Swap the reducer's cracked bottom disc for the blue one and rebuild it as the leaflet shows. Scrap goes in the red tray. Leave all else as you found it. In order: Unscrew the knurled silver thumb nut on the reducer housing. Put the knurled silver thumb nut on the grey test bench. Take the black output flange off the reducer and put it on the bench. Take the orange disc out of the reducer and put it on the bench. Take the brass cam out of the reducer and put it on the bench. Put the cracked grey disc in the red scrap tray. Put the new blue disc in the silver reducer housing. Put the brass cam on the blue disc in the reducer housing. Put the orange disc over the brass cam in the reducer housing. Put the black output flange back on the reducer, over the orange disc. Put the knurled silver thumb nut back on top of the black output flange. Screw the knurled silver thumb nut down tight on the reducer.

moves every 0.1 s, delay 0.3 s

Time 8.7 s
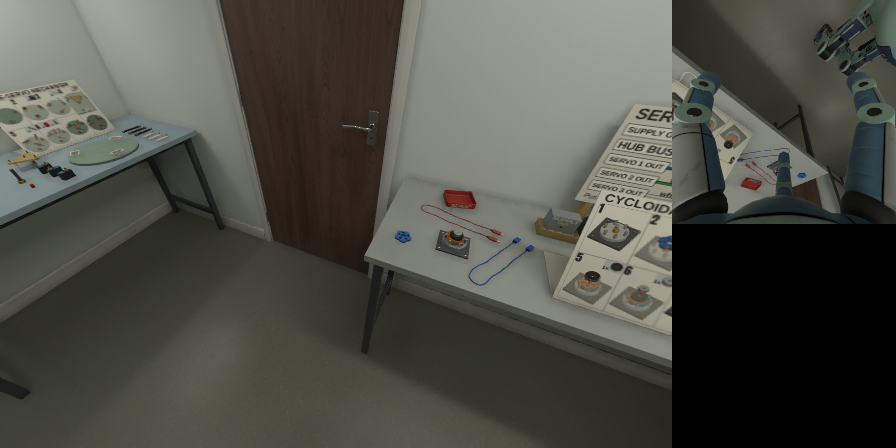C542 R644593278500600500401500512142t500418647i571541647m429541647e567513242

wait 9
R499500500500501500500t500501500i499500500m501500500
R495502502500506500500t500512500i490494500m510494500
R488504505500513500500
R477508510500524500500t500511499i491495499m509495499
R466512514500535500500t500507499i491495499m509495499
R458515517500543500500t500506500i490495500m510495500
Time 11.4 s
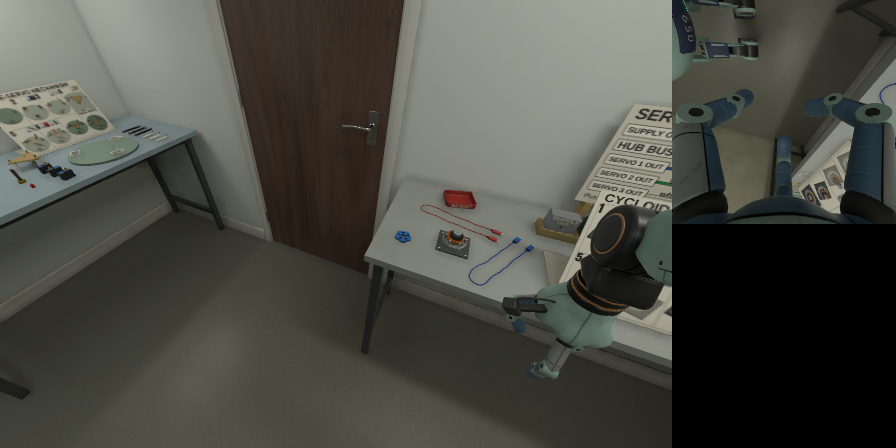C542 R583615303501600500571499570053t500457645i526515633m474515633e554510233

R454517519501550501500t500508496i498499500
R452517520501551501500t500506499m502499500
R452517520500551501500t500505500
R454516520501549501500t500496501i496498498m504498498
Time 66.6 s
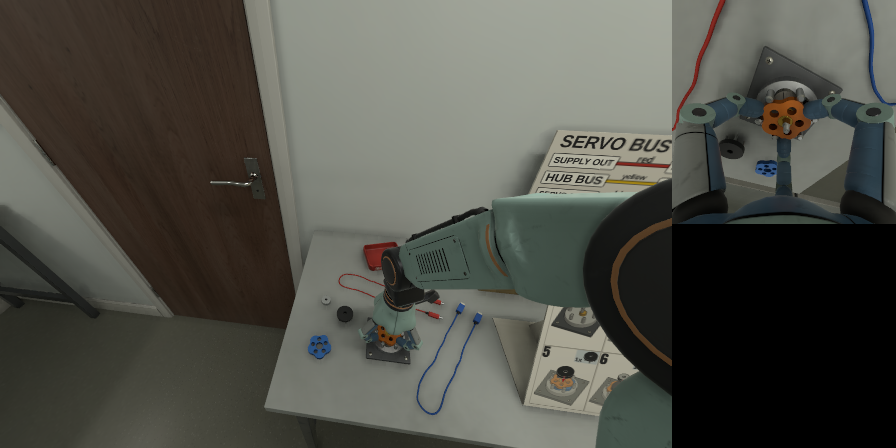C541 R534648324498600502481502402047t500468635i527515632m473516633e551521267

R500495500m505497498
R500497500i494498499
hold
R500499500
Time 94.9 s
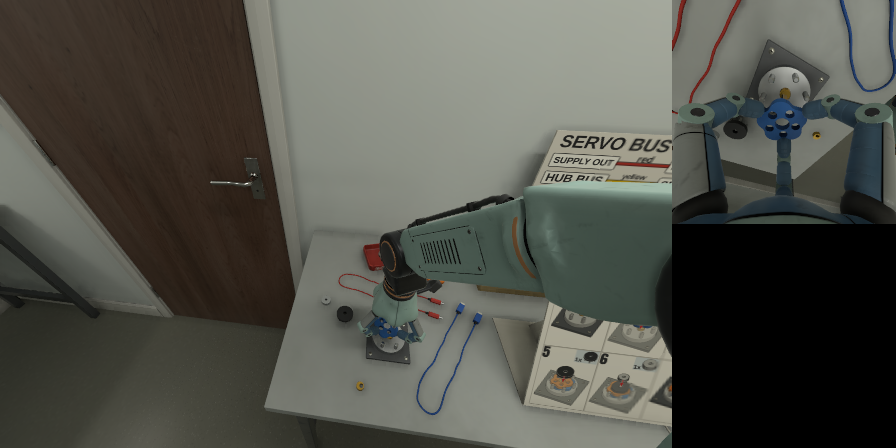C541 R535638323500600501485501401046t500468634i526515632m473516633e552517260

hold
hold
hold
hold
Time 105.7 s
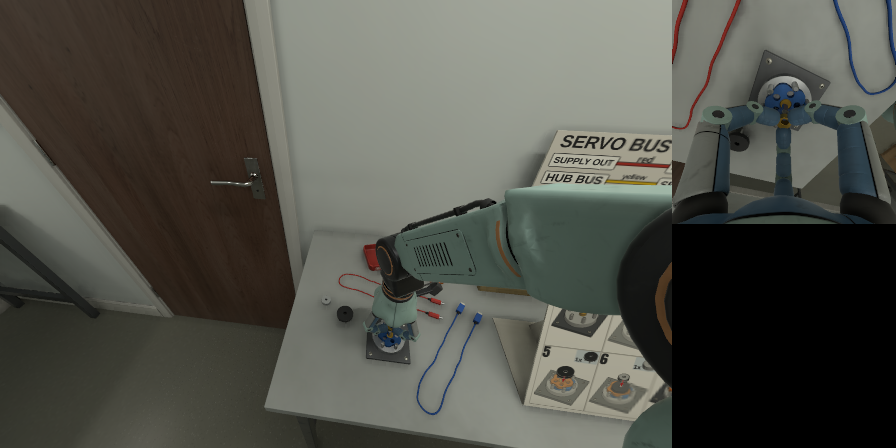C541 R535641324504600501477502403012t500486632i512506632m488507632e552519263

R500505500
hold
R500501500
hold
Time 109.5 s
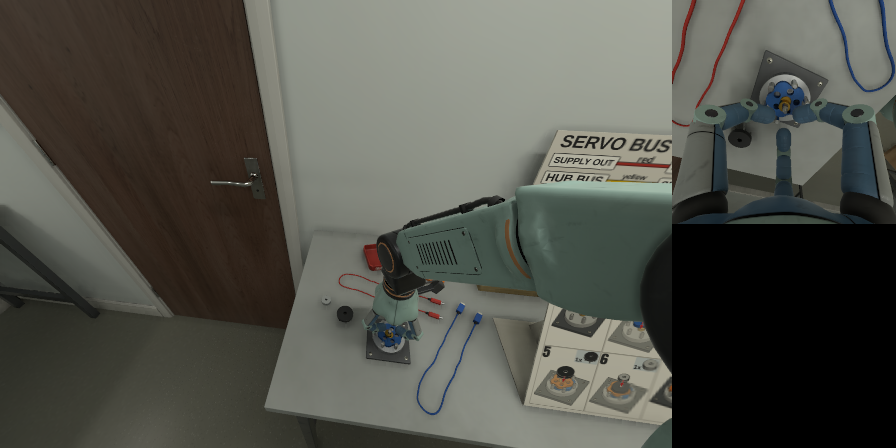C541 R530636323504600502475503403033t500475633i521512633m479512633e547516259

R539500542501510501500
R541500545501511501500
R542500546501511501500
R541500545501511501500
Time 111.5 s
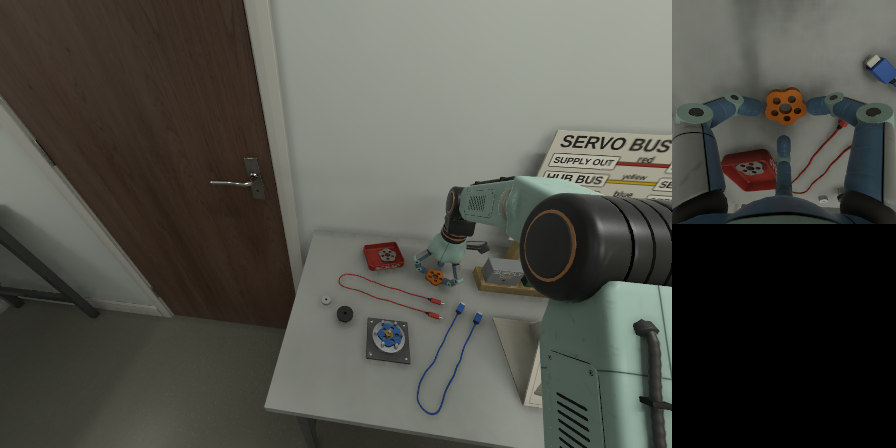C541 R571648368499600503442501419053t500466635i531517636m470517636e561543291

R500508500
R500506500
R500504500
hold
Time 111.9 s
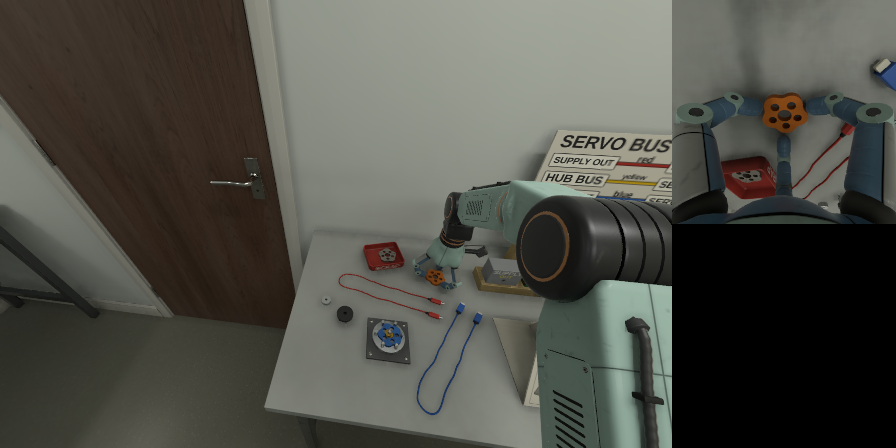C541 R571652367499600502442501418053t500466635i531517636m470517636e561544292

hold
R500503501t500503499i495498497m504498496
R500504501t500506497
R500505500i495497497m504498497
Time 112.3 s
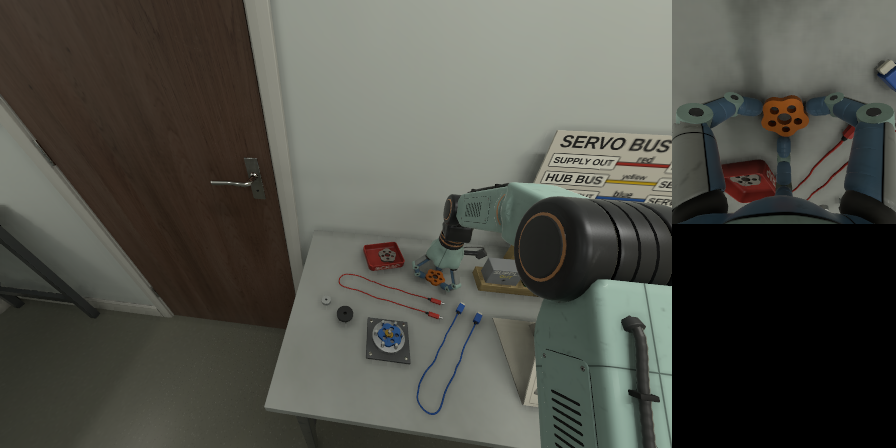C541 R577654370499600502442501419053t500466635i530517636m470517636e567546295

R500504500t500499500i499499500m501500500
R499504500t500501500i497497500m504498500
Rt500503499i495496499m506497498
Rt500504499
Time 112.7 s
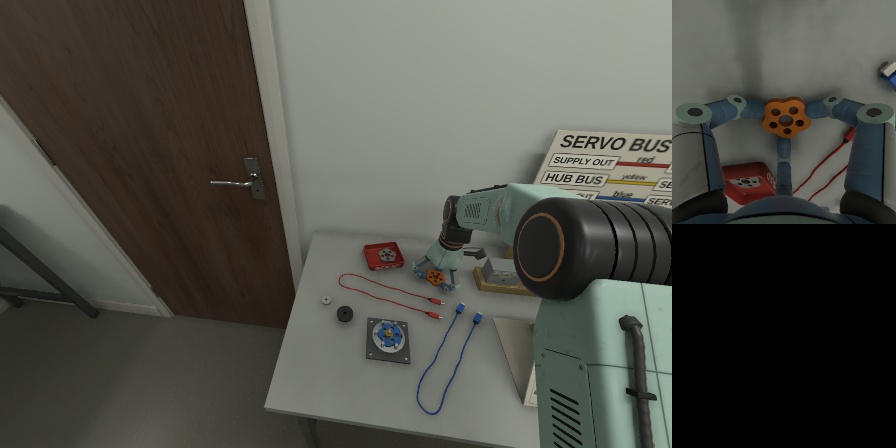C541 R577655370499600503442501419048t500469633i528517633m472516633e567546295

R500503500t500504498i494497498
R500499500m505497498
R500495500
R500491500
R500490500
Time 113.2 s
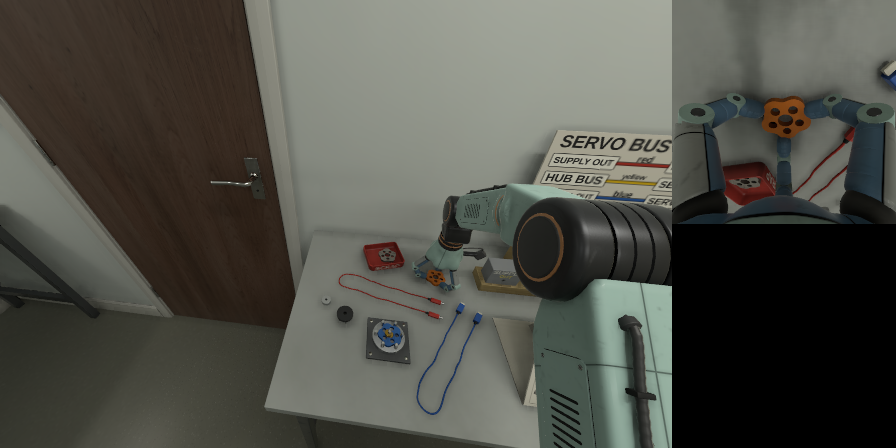C541 R577655370499600502442501419047t500468633i528516633m473515633e567546295

R500493500
hold
hold
hold
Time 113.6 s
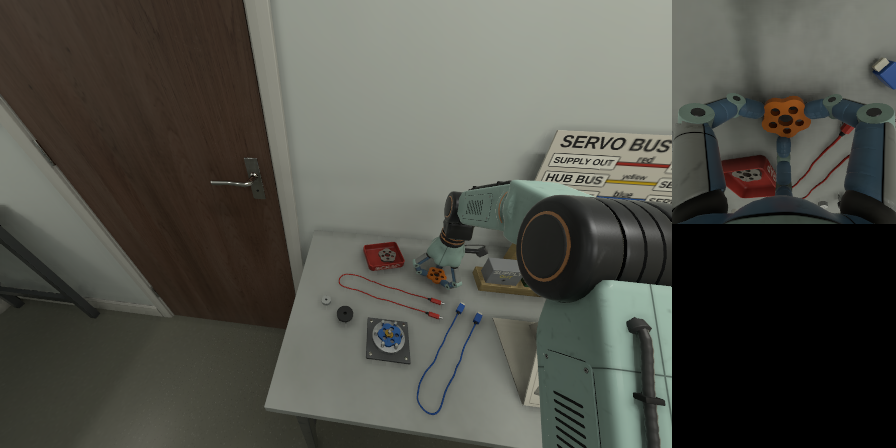C541 R577651370499600503442501419047t500469633i528516633m473515633e567545294

R500495500
R500487500
R499477499500499500500
R497471497
R491475490500497500500
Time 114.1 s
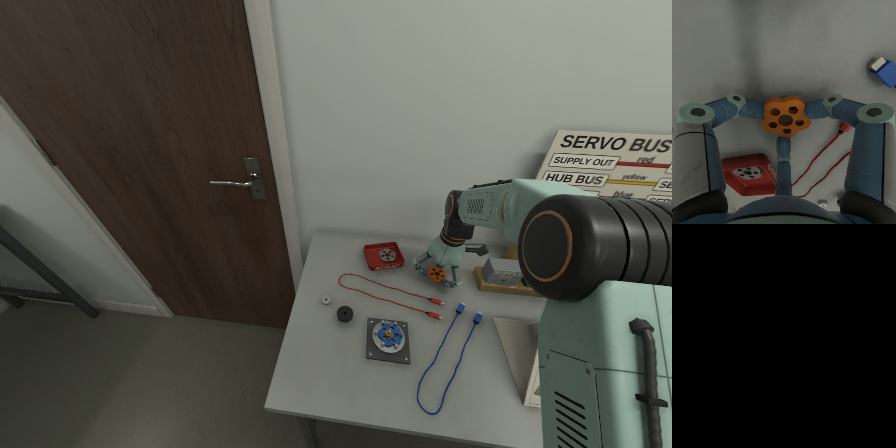C541 R571649367499600503442501418047t500469633i528516633m473515633e561543291

R483482482499494500500
R473490472499491500500
R466497464499490500500
R461500458499488500500
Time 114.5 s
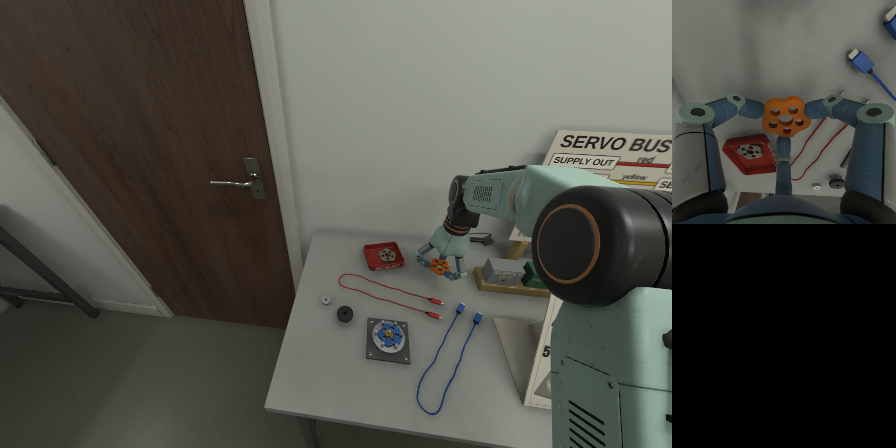C541 R568637364499600503445502416047t500469633i527516633m473515633e559535284

R458500455499486501500
R458500455499486501500i494495498
R459500456499487501500
R462500459498488501500
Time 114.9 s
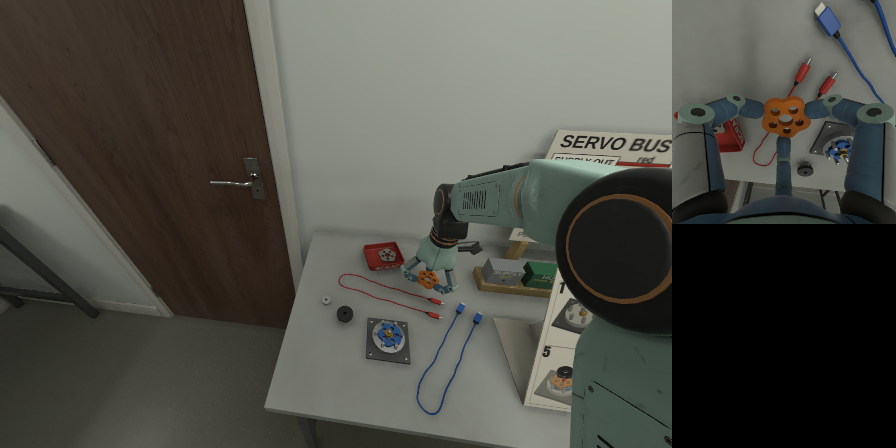C541 R552636348499600502460501408047t500469633i527516633m473515633e553524272

R466500463498489501500
R473502472499491501500
R482504482499494501500
R490506490
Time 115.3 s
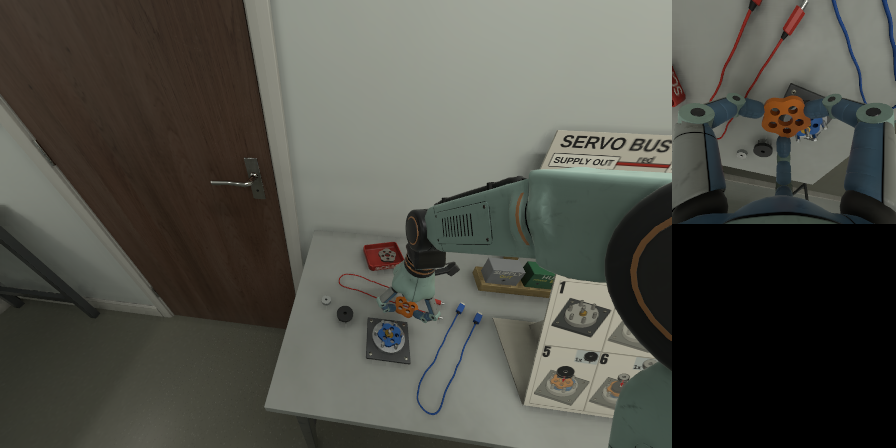C541 R543637333498600501476500403047t500468633i528516633m473515633e555520266

R497507496
hold
hold
hold
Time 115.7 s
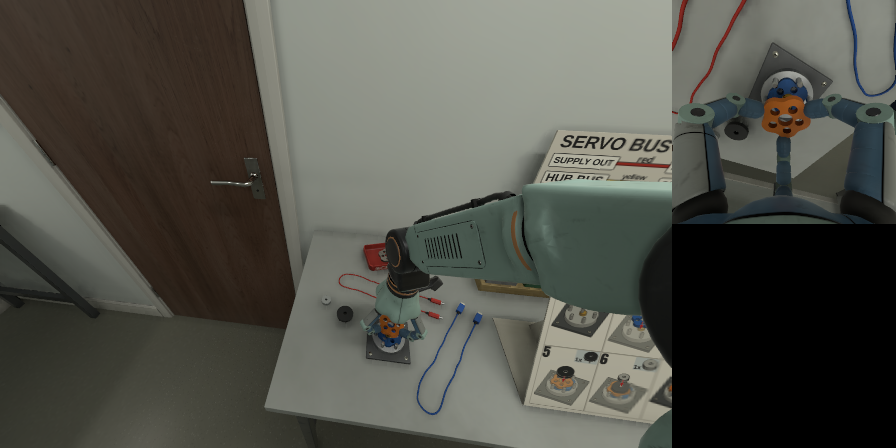C541 R534639324497600500486499401047t500468633i528516633m473515633e553518262

hold
hold
R500505500
R500510500
R500512500
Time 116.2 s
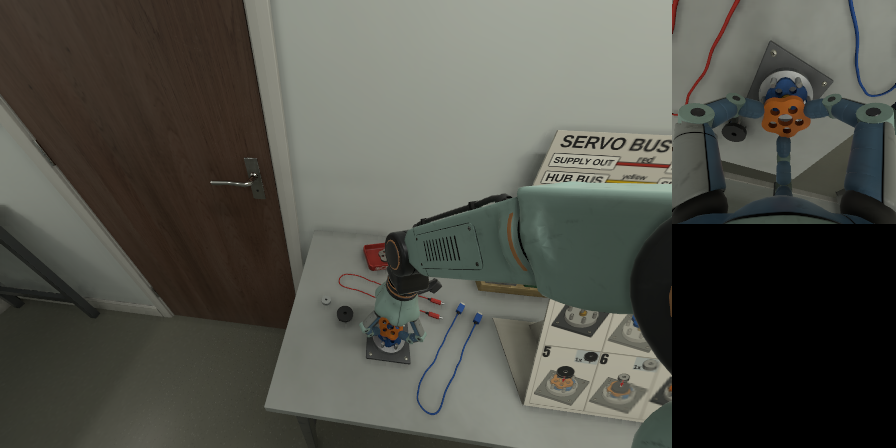C541 R534640324497600499485499401047t500468633i528516633m473515633e553518263

R500511500
R500508500
R500506500501500501500
hold
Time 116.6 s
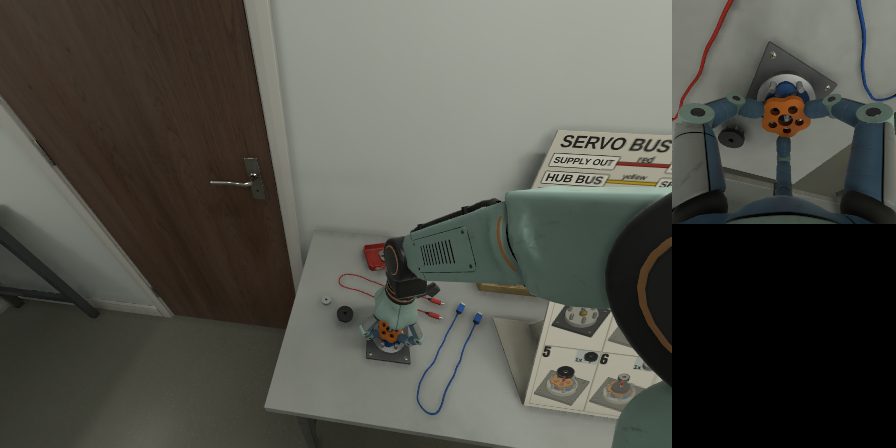C541 R528643321497600499486499401047t500468633i528516633m473515633e547518263

R500502500500500500500
hold
hold
hold
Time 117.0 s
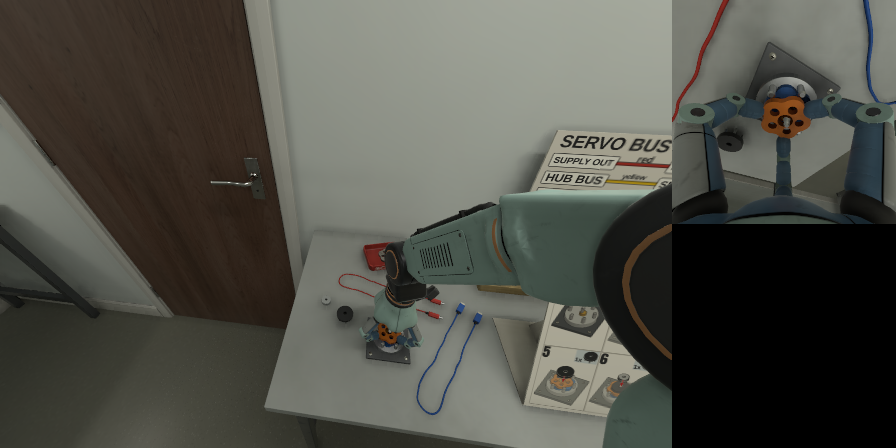C541 R534646324496600500486499401046t500468633i527515632m473515633e552520266

hold
R500501499
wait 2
R499501500
R499500500500501500500
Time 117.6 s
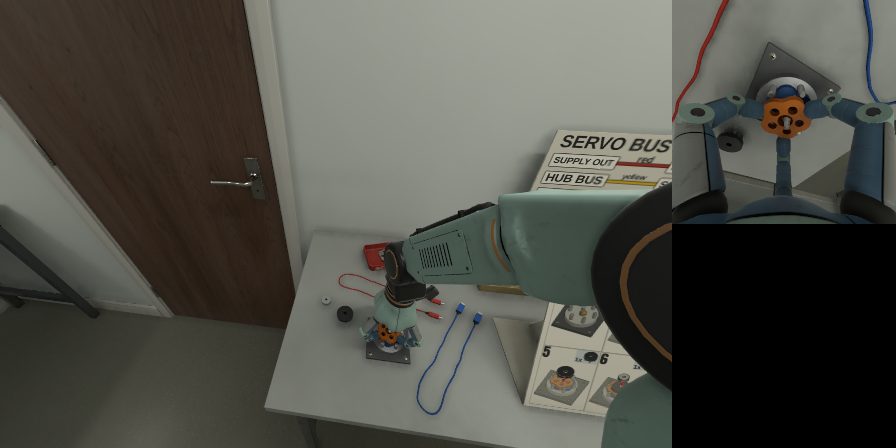C541 R534646324496600500486499401046t500468633i527515632m473515633e552520266

R500500500
hold
hold
R500502500
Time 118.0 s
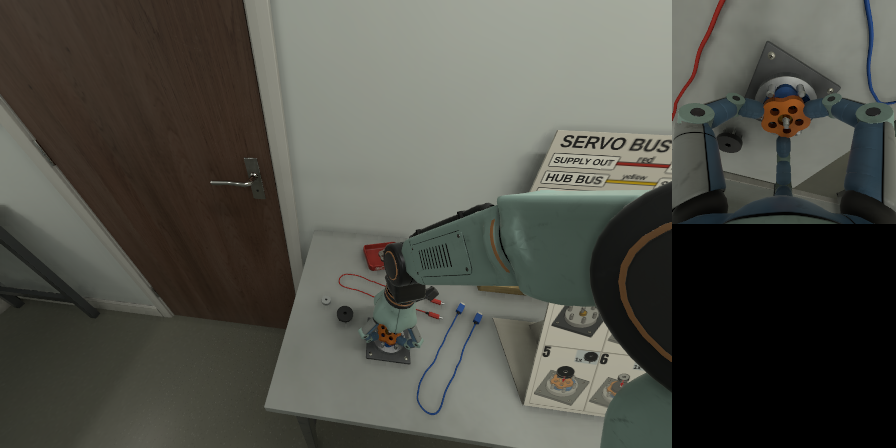C541 R528645321496600500486499401046t500468633i528515633m473515633e546519264

R500504500
hold
R500501500
hold
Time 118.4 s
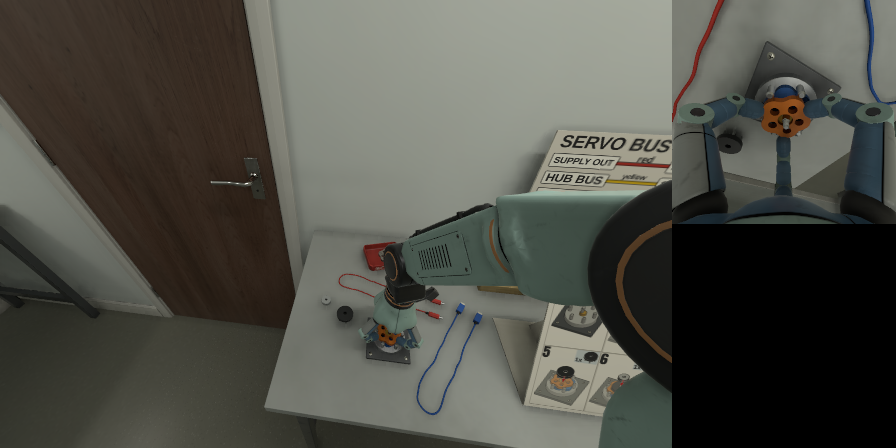C541 R534647324496600500485499401046t500468633i528515633m473515633e552521267

hold
Rt500502500i497498499m503499499
R500499500t500501500i499500500m501500500
R500498500t500498503i502501502m498501500
R500497500t500497503i503502503m497502502
R500496500t500498503
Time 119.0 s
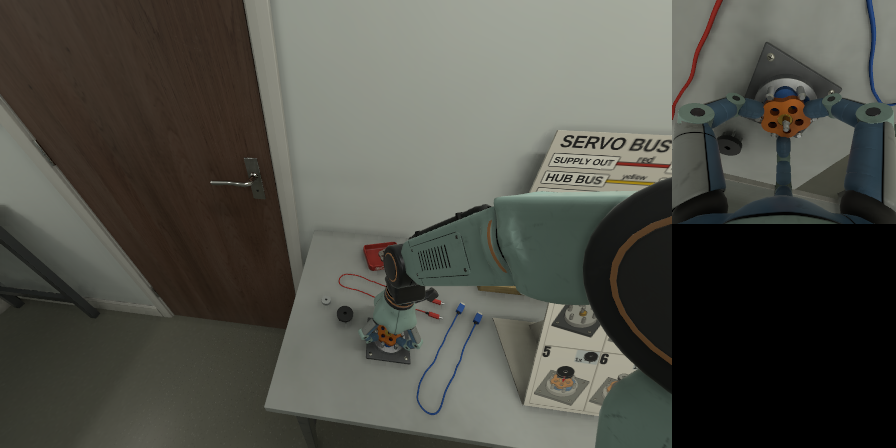C541 R528646321496600500485499401047t500468633i528515633m473515633e546519265

R500494500i502501502m497502503
R500488500m498501503
R500482500m499501502
R500483500t500499500i500500501
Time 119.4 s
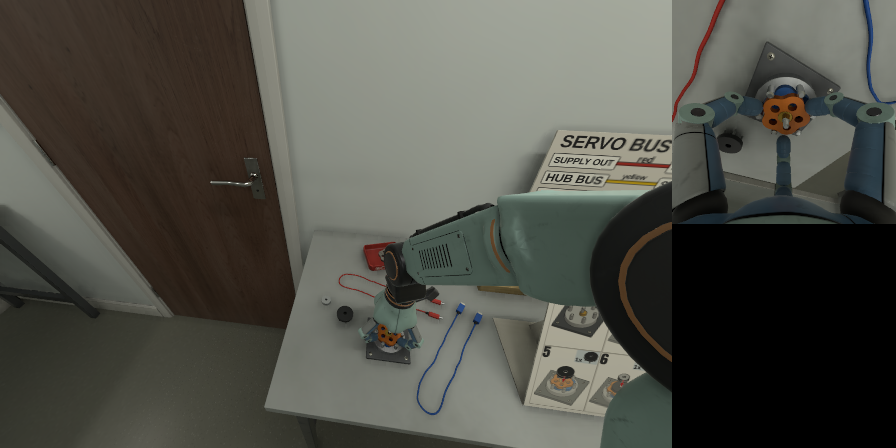C541 R528644321496600500485499401053t500465637i531517636m471516635e547519263

R500489500
R499495500
hold
R500500500
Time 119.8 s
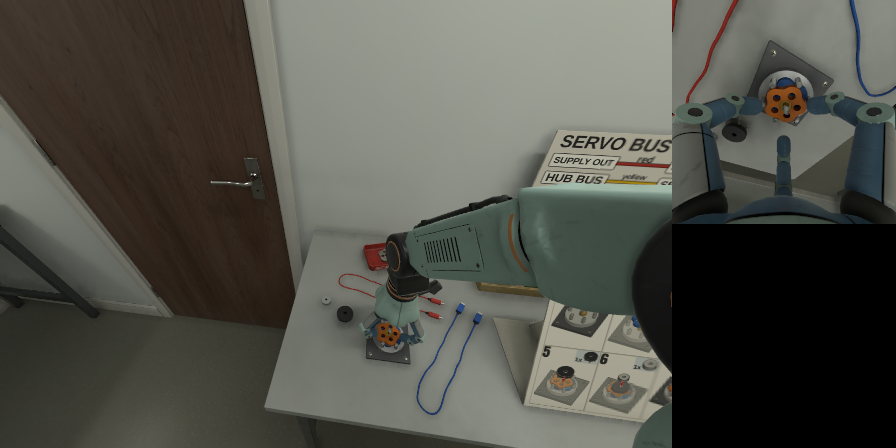C541 R534639324496600500485499401055t500465637i532518637m469518637e553518262

hold
Rt500502498i496498495m503498495
R496498503t500504497i499500500m501500500
R490496506t500508497i490495497m510495497
R481497512500499499500t500501499i498500498m501499498
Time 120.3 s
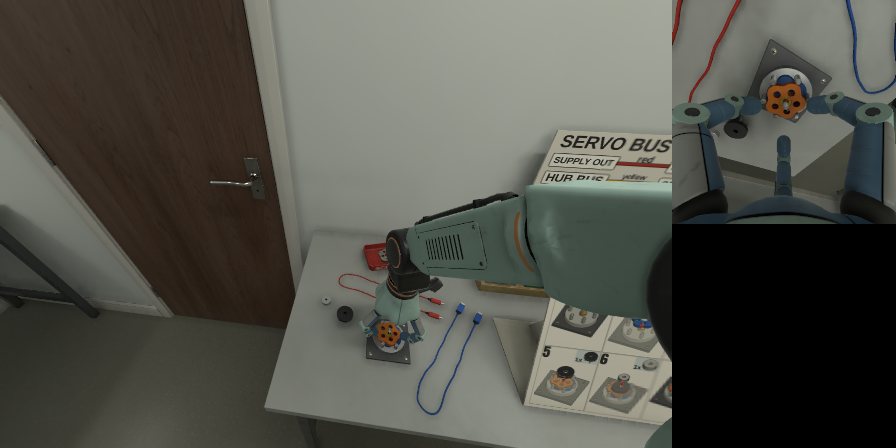C541 R528637321496600500485499401054t500465637i531517637m470517636e547516259

R473499516t500503499i495498498m505497498
R466500521501499499500t500509495i486492489m513492489
R463501522501499498500t500499498i502501499m498501499
R467504520t500496500m495503501
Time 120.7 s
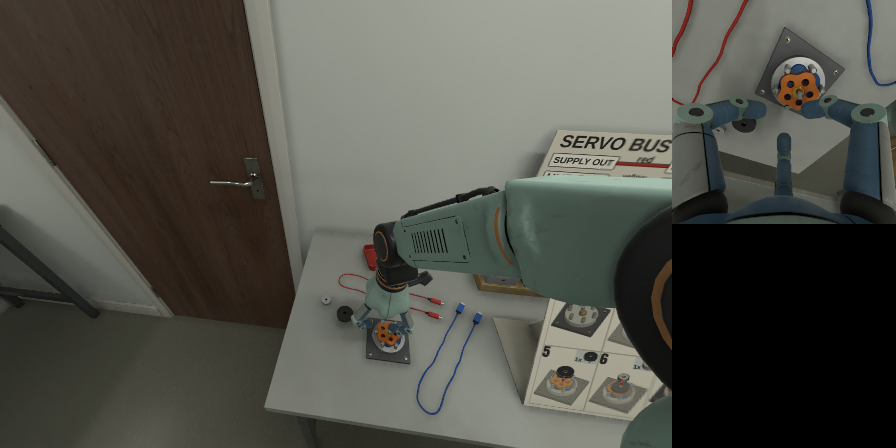C541 R528637328497600500486499401043t500470634i525515634m475514633e551519263

R475508515500499499500
R485513510
R493516504
R497514502
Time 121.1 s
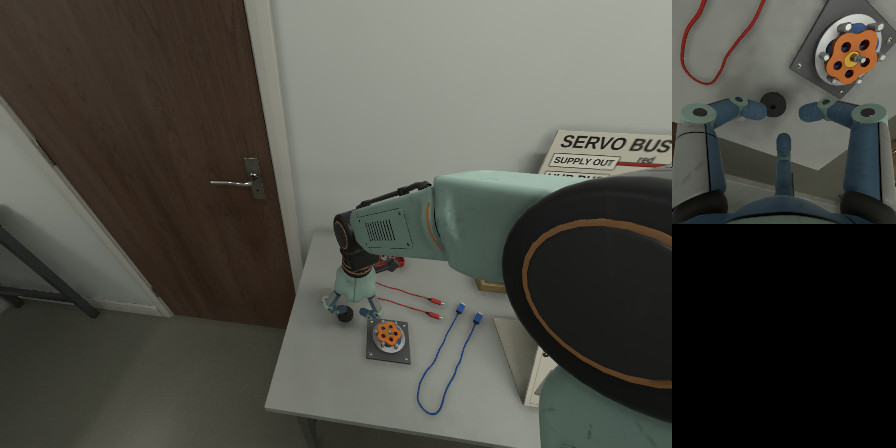C541 R508637334500600500487500401042t500470632i524514632m475514632e539523269

R499509500
R500505500
hold
hold
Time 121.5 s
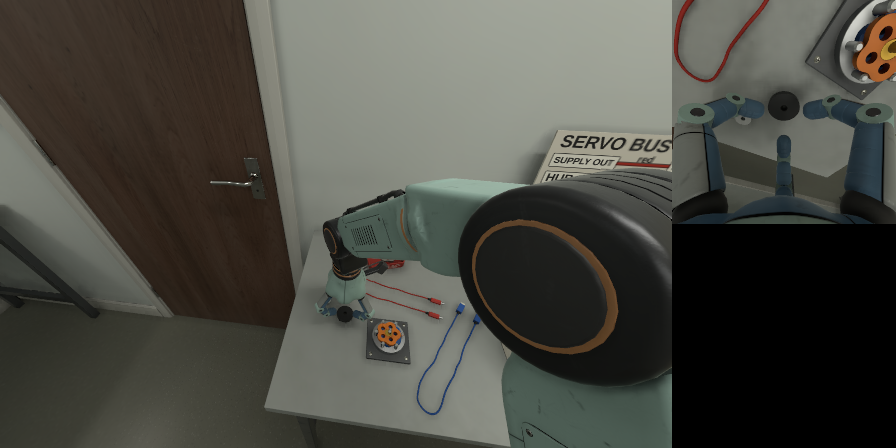C541 R504643336500600500488500401047t500468633i527516632m473515633e535527274

hold
R500504500
R500508500
R501510500
R501511500
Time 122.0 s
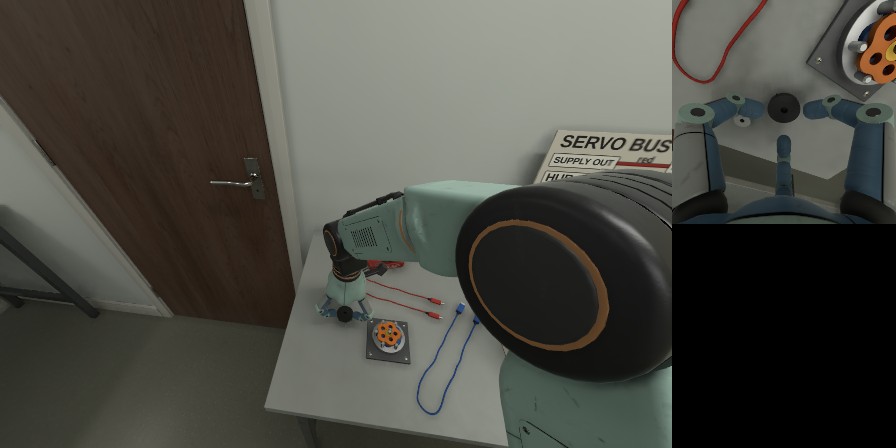C541 R504644336500600500488500401047t500468633i527516632m473515633e535527274

R500510500
R500507500
R500504500
hold
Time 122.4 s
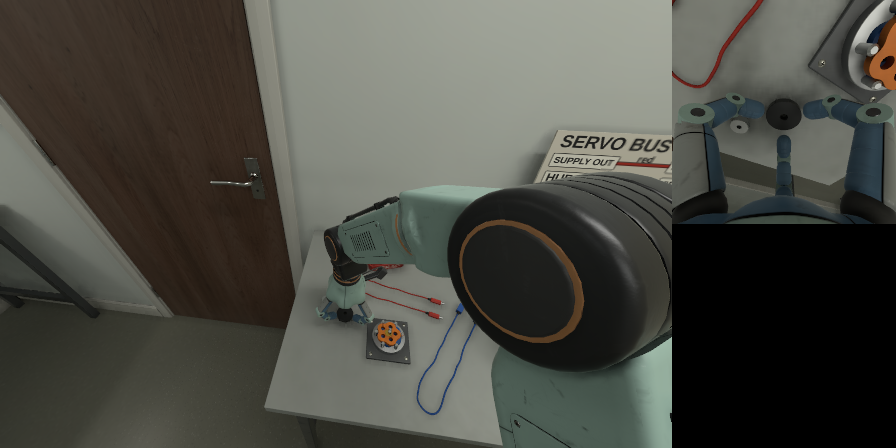C541 R505648336500600500488500401047t500468633i527516632m473515633e534529276

hold
hold
Rt500504500i496497500m504498500
hold
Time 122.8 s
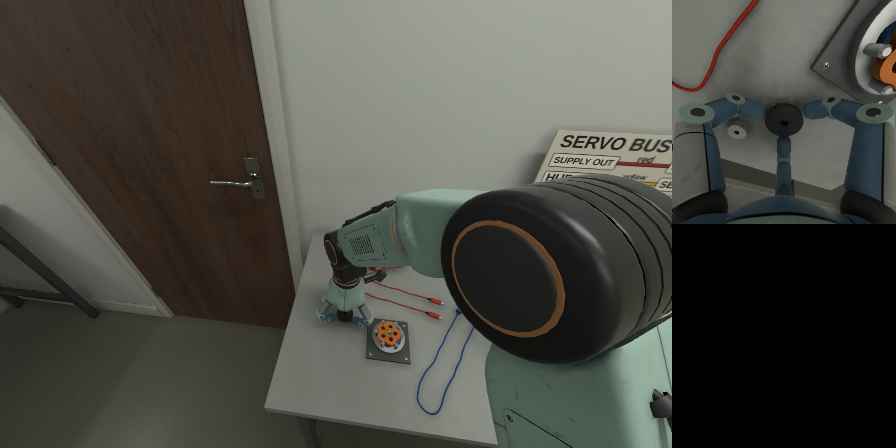C541 R504650336500600500488500401047t500468633i527516632m473515633e534530277

Rt500504500m504498500
Rt500506500i496498500m504497500
Rt500502499i499500499m501499499
Rt500503498i496498498m504498498
Rt500504497i493496496m507496496
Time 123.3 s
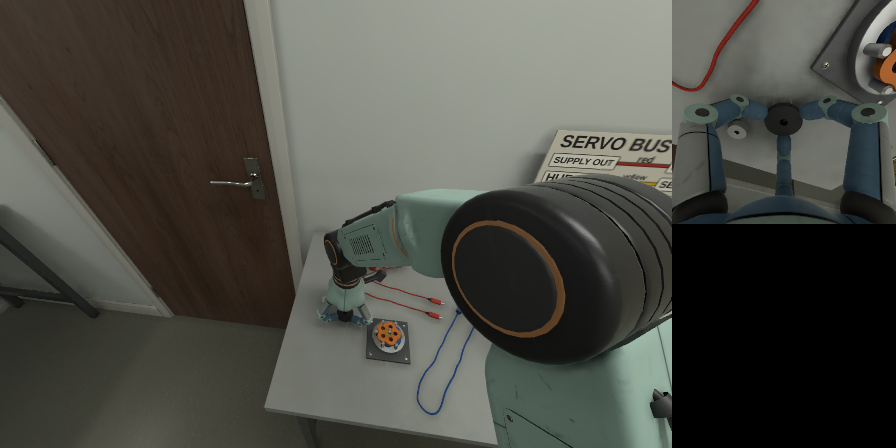C541 R504650336500600500488500401040t500472633i524513633m476514633e534530277

hold
hold
Rt500504498
hold
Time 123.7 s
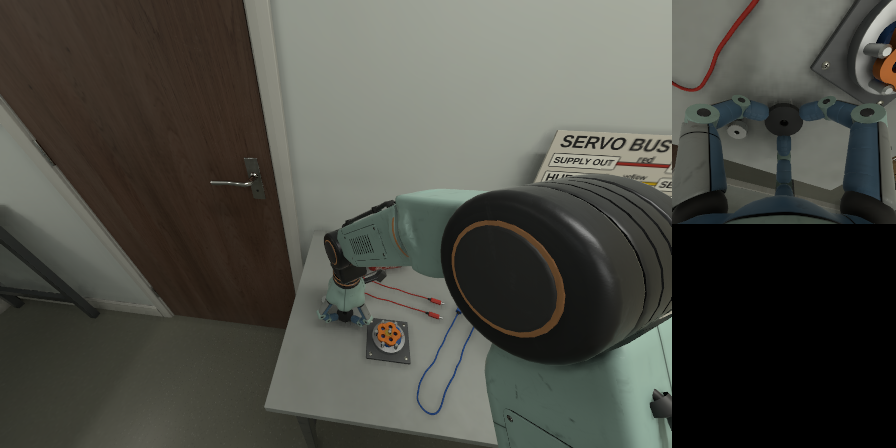C541 R504650336500600500488500401037t500473632i523513632m477513632e534530277

hold
R500498500
R500494500
R500491500
R500491500
R500493500
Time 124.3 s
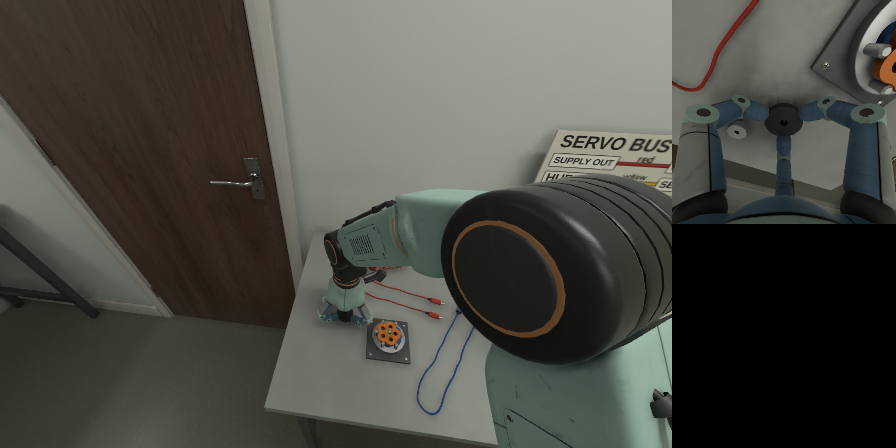C541 R504649336500600500488500401037t500473632i523513632m477513632e534530277

hold
hold
R500500500
hold
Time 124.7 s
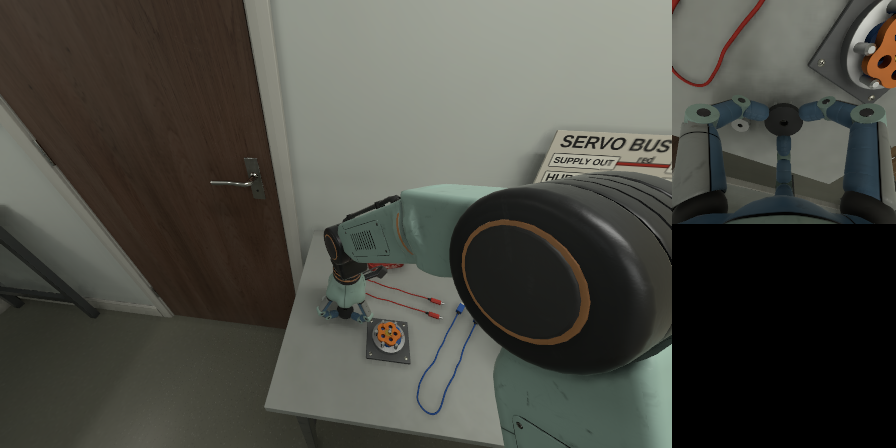C541 R510647338500600500487500401037t500473632i523513632m477513632e540530278

R500497500
R500492500
R501484500
R502474499
R507471496m507497496
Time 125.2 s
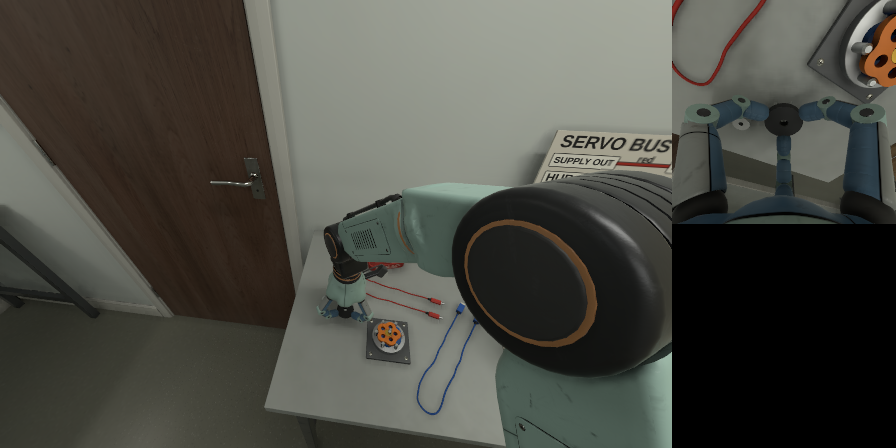C541 R504645336500600500488500401037t500473632i523513632m477513632e535528275

R514477491500499500500
R524486486
R533494481499498500500
R537498479499498500500
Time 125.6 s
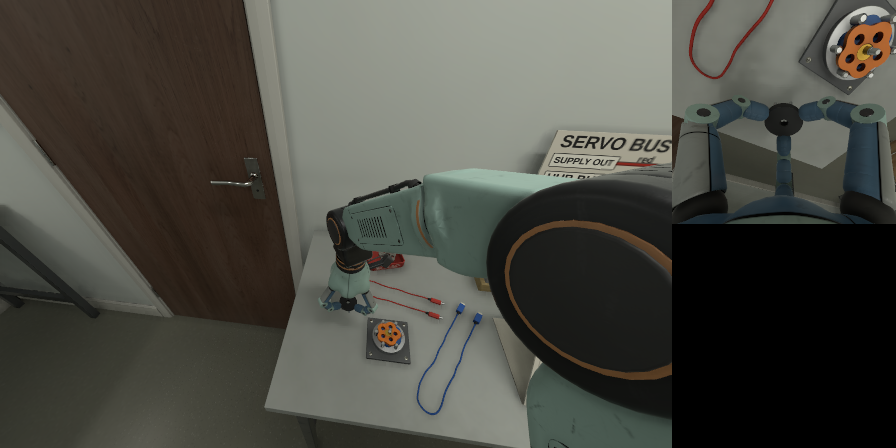C541 R508633334500600501488501401037t500473632i523513632m477513632e539522268

R537500478499498500500
R530502481499498500500
R522504487
R513507493
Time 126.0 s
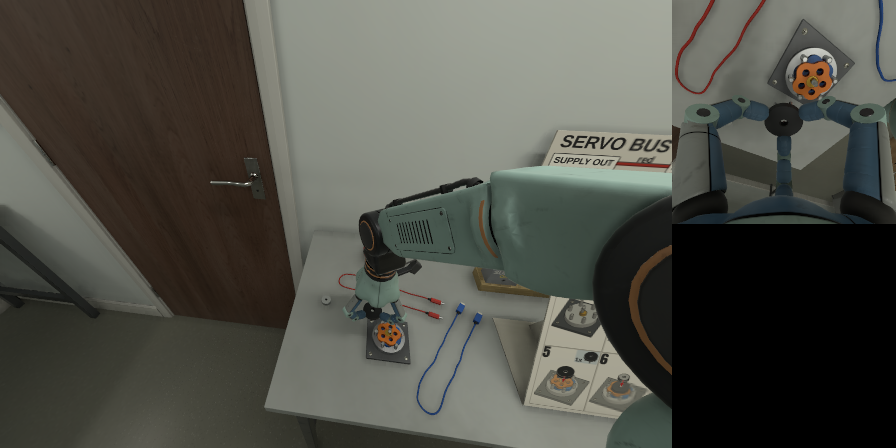C541 R521632326499600500491500400037t500473632i523513632m477513632e544518262

R505508497
R501506499
hold
hold
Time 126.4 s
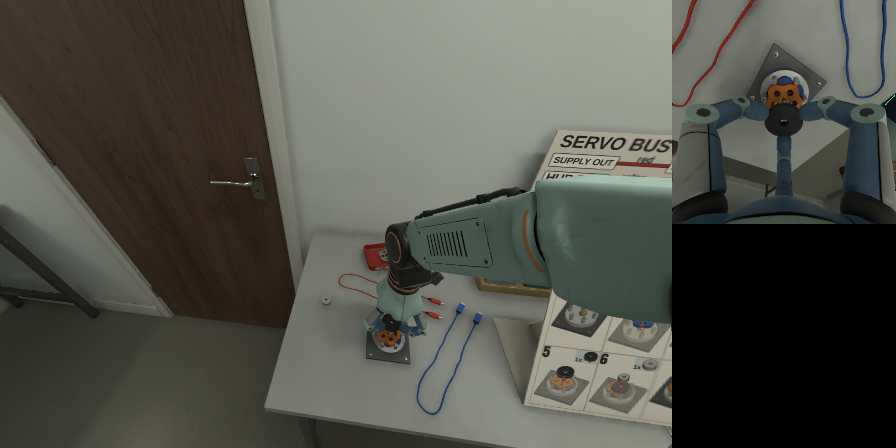C541 R535636324499600499492499400037t500473632i523513632m477513632e553517260

R500500500
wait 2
R500504500500499499500i494496497m506498498
R499509500500499498500
R499510500500499498500
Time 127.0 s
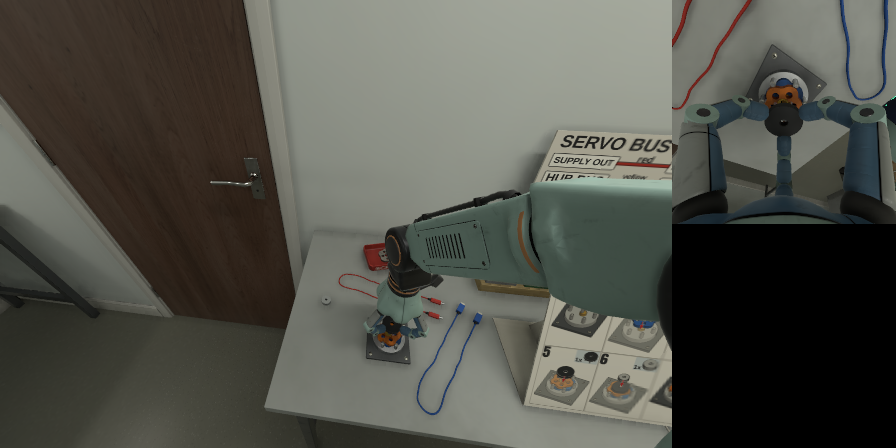C541 R530635321500600499492499400037t500473632i523513632m477513632e548516258

R500510500
R501508500
R501507500
R500506500
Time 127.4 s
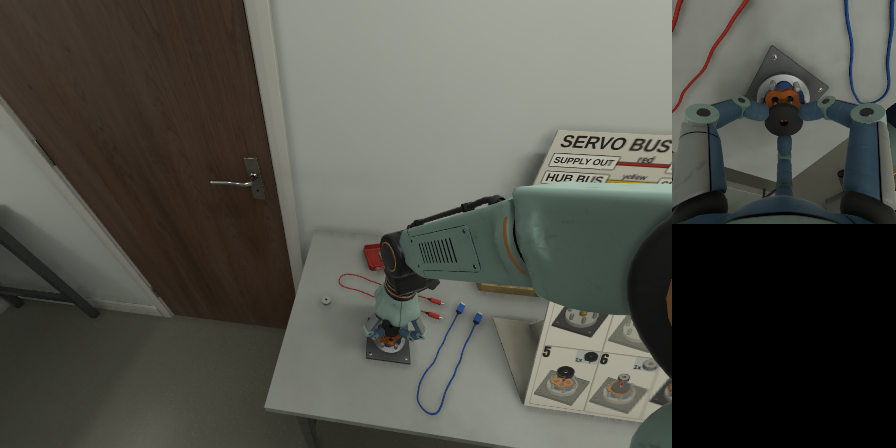C541 R530639321502600499494499400037t500473632i523513632m477514632e547517261

R500507500
R500506500
R500505500
R500503500
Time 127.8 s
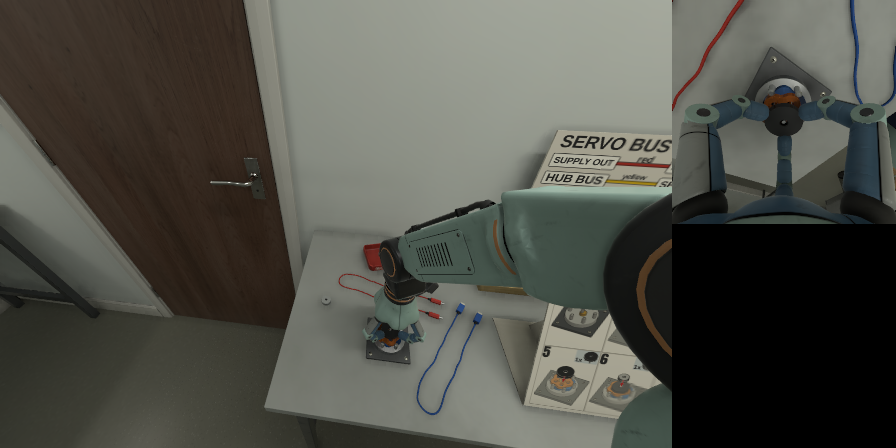C541 R530642321502600499494499400037t500473632i523513632m477514632e546518262

hold
hold
R500501500
hold
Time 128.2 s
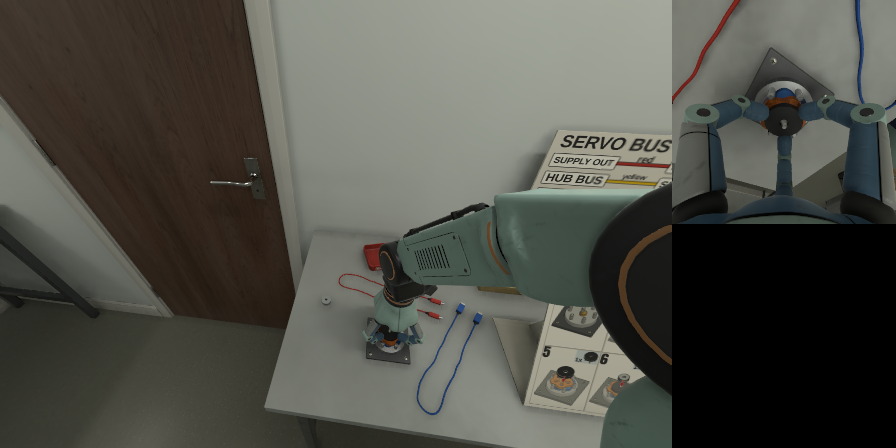C541 R530644321502600499494499400037t500473632i523513632m477514632e546519264

R500501500
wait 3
Rt500502500i496498499m503498499
Rt500499500i499500500m501500500
Rt500498500i502501500m498501500
Rt500496500i504502500m496502500
